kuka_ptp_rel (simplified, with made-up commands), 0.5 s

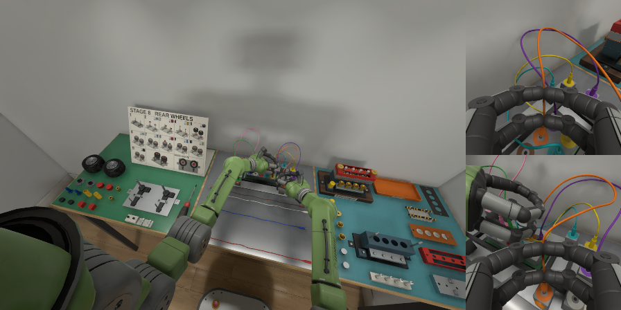R joints 3 -26 54 65 57 -50 52, 618 -108 953, 78 43 -46, 49 -87 0, 0, tips 18 -5 132, 18 6 132, -18 7 131, -18 -6 131. L joints -12 6 39 44 61 -49 45, 694 -58 955, 62 -64 -46, -72 -69 0, 0, tips 18 6 132, 18 -6 133, -18 -6 133, -18 7 132. Torso joints 787. Base. Camera 108 16 1632, 65 14 -75, 21 -98 0

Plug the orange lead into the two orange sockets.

R: PTP_REL {A1 0.42, A2 0.90, A3 -2.54, A4 -0.97, A5 1.72, A6 1.74, A7 -3.50}
R: SET_index({index_x 0.0, index_y -1.0, index_z -1.0})
R: SET_middle({middle_x 0.0, middle_y -1.0, middle_z 0.0})
R: SET_ring({ring_x 0.0, ring_y 1.0, ring_z -1.0})
L: PTP_REL {A1 0.48, A2 1.43, A3 -3.16, A4 -1.08, A5 2.18, A6 1.60, A7 -4.01}
L: SET_thumb({thumb_x 0.0, thumb_y -1.9, thumb_z -1.9})
L: SET_index({index_x 0.0, index_y 3.0, index_z -2.9})
L: SET_middle({middle_x 0.0, middle_y 3.8, middle_z -2.1})
L: SET_ring({ring_x 0.0, ring_y -2.8, ring_z -2.1})
